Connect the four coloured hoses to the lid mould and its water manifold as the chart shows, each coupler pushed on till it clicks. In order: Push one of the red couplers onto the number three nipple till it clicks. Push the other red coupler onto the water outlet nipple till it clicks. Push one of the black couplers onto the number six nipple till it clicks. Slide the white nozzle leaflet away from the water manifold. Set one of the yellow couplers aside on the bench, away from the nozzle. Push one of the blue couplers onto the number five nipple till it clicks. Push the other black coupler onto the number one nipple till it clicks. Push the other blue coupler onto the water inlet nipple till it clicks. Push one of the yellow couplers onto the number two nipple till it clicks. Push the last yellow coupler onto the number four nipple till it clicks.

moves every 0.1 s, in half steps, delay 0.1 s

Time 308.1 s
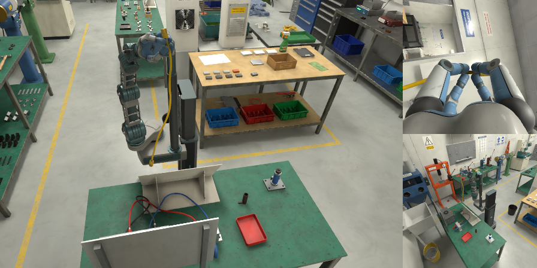C541 R471595476561459433428436474013t500485656i517500657m500517657r484500657e412687544

hold
hold
hold
hold
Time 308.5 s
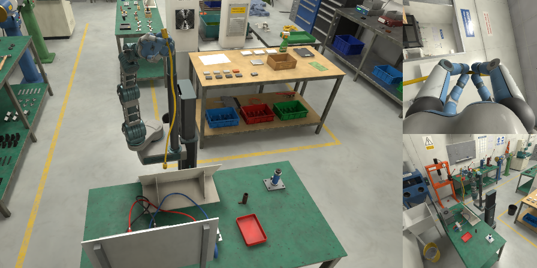C541 R471595476561459433428436474013t500485656i517500657m500517657r484500657e412687544

hold
hold
hold
hold
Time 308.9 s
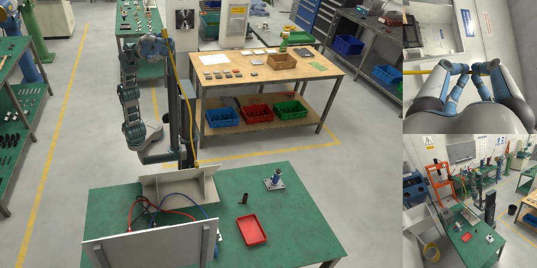C541 R471595476561459433428436474013t500485656i517500657m500517657r484500657e412687544

hold
hold
hold
hold
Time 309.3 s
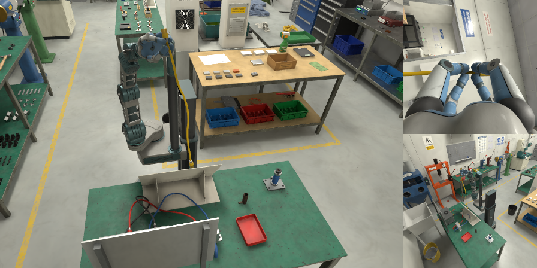C541 R471595476561459433428436474013t500485656i517500657m500517657r484500657e412687544

hold
hold
hold
hold
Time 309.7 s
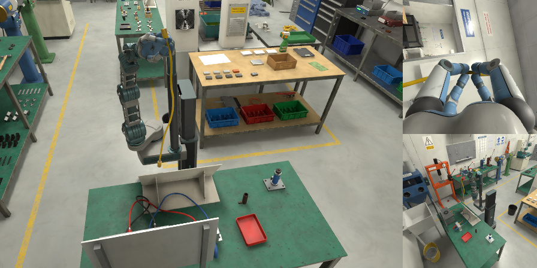C541 R471595476561459433428436474013t500485656i517500657m500517657r484500657e412687544

hold
hold
hold
hold
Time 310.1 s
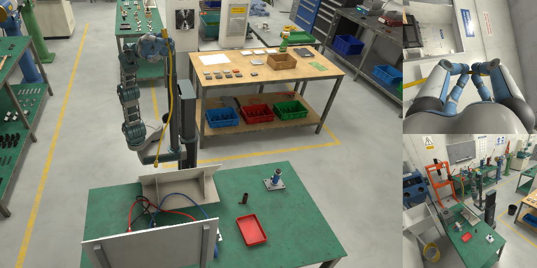C541 R471595476561459433428436474013t500485656i517500657m500517657r484500657e412687544

hold
hold
hold
hold
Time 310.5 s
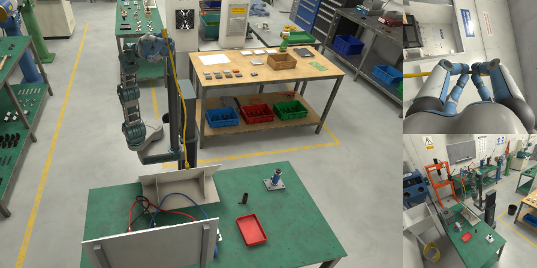C541 R471595476561459433428436474013t500485656i517500657m500517657r484500657e412687544

hold
hold
hold
hold
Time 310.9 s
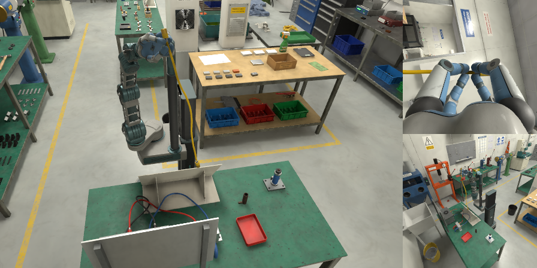C541 R471595476561459433428436474013t500485656i517500657m500517657r484500657e412687544

hold
hold
hold
hold
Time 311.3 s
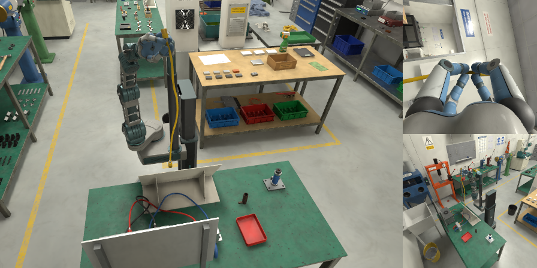C541 R471595476561459433428436474013t500485656i517500657m500517657r484500657e412687544

hold
hold
hold
hold
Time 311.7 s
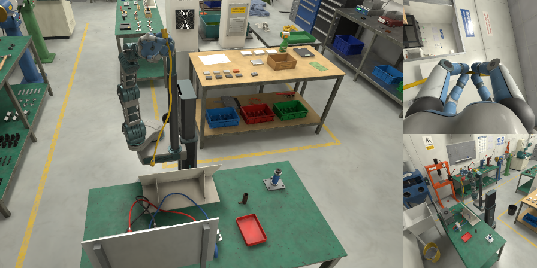C541 R471595476561459433428436474013t500485656i517500657m500517657r484500657e412687544

hold
hold
hold
hold
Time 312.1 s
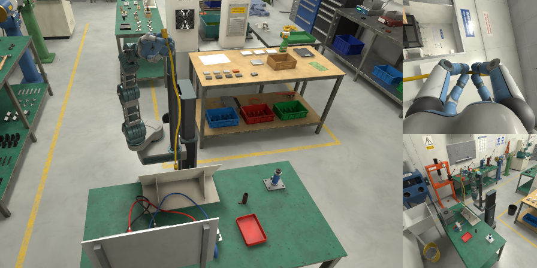C541 R471595476561459433428436474013t500485656i517500657m500517657r484500657e412687544

hold
hold
hold
hold
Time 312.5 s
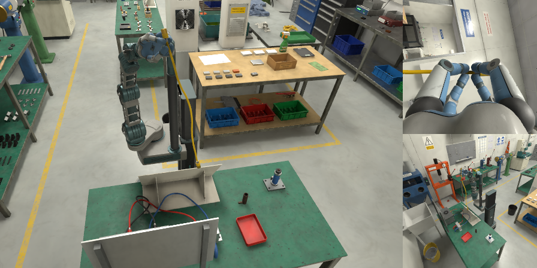C541 R471595476561459433428436474013t500485656i517500657m500517657r484500657e412687544

hold
hold
hold
hold
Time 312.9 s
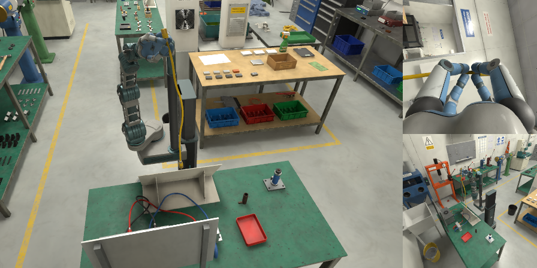C541 R471595476561459433428436474013t500485656i517500657m500517657r484500657e412687544

hold
hold
hold
hold
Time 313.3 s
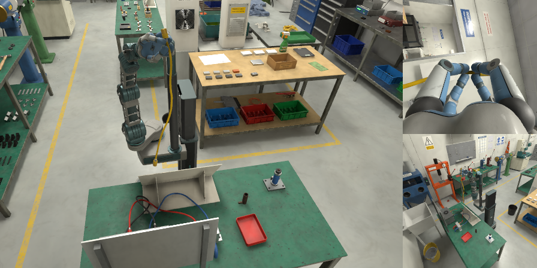C541 R471595476561459433428436474013t500485656i517500657m500517657r484500657e412687544

hold
hold
hold
hold
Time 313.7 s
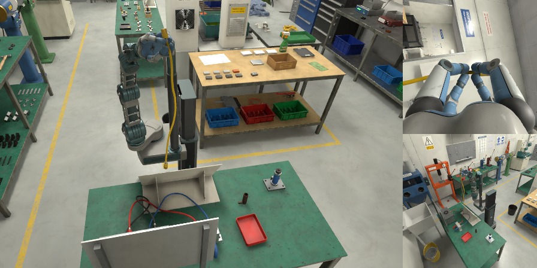C541 R471595476561459433428436474013t500485656i517500657m500517657r484500657e412687544

hold
hold
hold
hold
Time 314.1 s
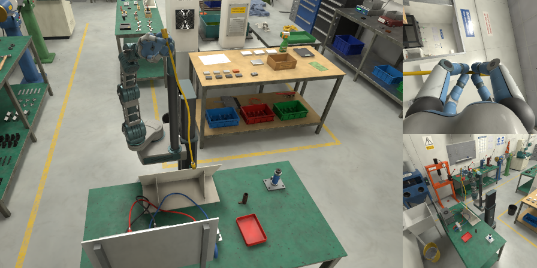C541 R471595476561459433428436474013t500485656i517500657m500517657r484500657e412687544

R486500501500504502500
R467500500503510503500
R436498501505518505500
R409500499506526507500
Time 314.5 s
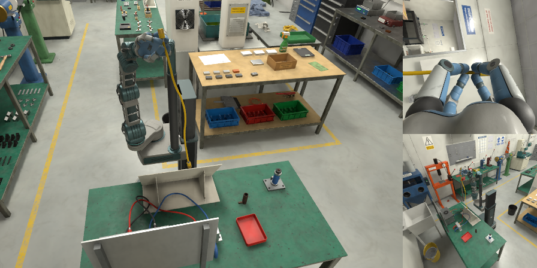C541 R466595476559461429428435476013t500485656i517500657m500517657r484500657e411687545

R386502499505534505500
R372502498503538503500
R370502499499540502500
R370504497496540501500
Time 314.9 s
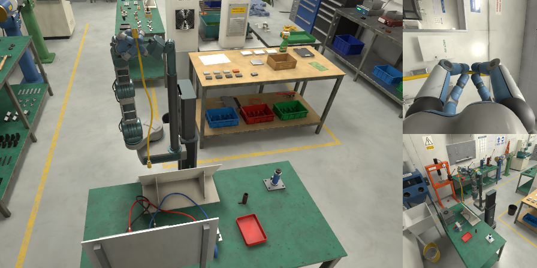C541 R442596475541465416426433493013t500485656i517500657m500517657r484500657e406687550

R382504498494536501500
R401504497494530501500
R421506499496524501500
R442506498498518500500
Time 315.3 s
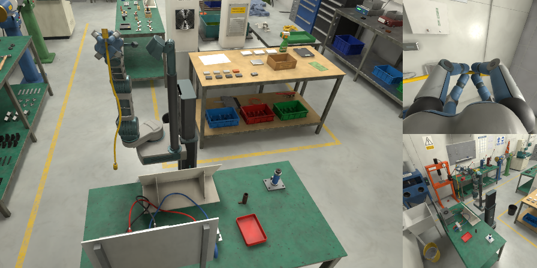C541 R417597475520461410428432513013t500485656i517500657m500517657r484500657e400687562

R454506499500516502500
R459506500502514501500
R463506499500512502500
R463506501500512502500
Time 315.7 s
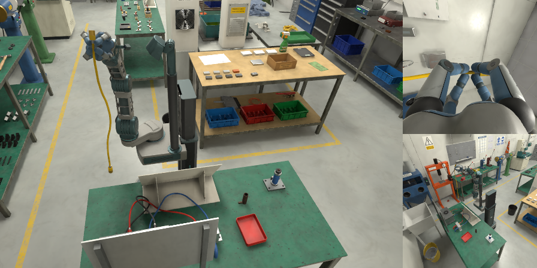C541 R407598474511462408430431521013t500485656i517500657m500517657r484500657e399688566

R463506501500514502500
R463508499500514502500
R463508499500512502500
R461508499500512502500
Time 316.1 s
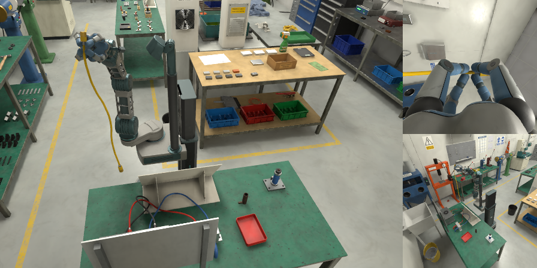C541 R399600474502462407434430527013t500485656i517500657m500517657r484500657e399688568

R461506501500514502500
R465506498499514502500
R467506498499512502500
R469506499499510502500
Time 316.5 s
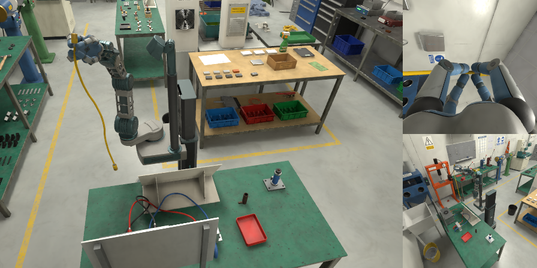C541 R391601474494462408438429533013t500485656i517500657m500517657r484500657e399688571

R478504501499508502500
R485502499
R494500499500502500500
hold
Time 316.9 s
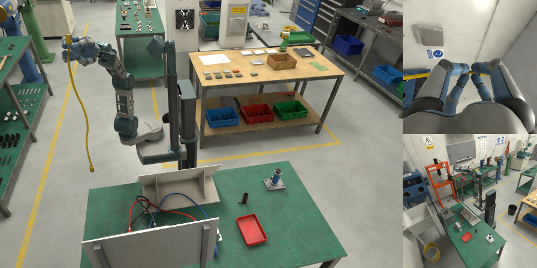C541 R387602474491461408441428537013t500485656i517500657m500517657r484500657e399688572

hold
hold
hold
hold
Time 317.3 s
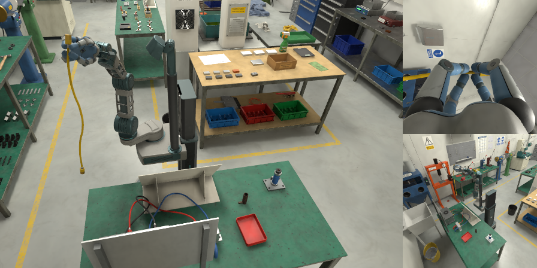C541 R387602474490461408441428537013t500485656i517500657m500517657r484500657e399688572

hold
hold
hold
hold
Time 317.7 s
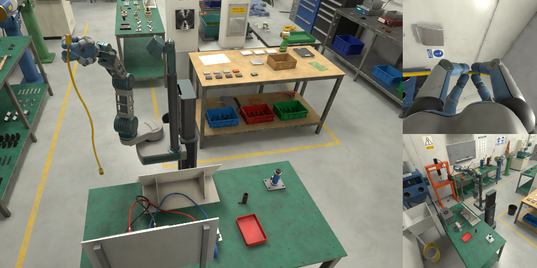C541 R387602474490461408441428537013t500485656i517500657m500517657r484500657e399688572

hold
hold
hold
hold
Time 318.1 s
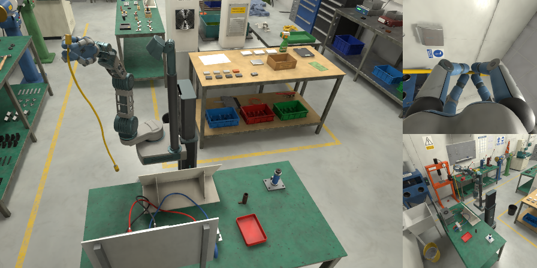C541 R387602474490461408441428537013t500485656i517500657m500517657r484500657e399688572

hold
hold
hold
hold
